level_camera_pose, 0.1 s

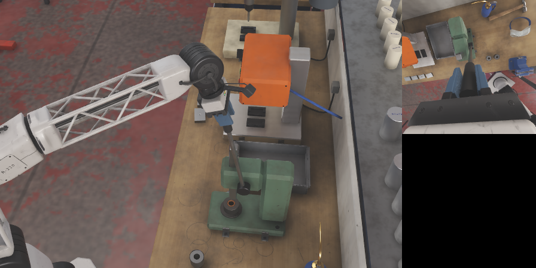R 27 889 835, 33 94 -5, -15 0 -99, 26. Camera 1502, -4 75 66, 100 5 0
R507722459533594495485500401026

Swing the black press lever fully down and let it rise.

R511721458534594495485500401046
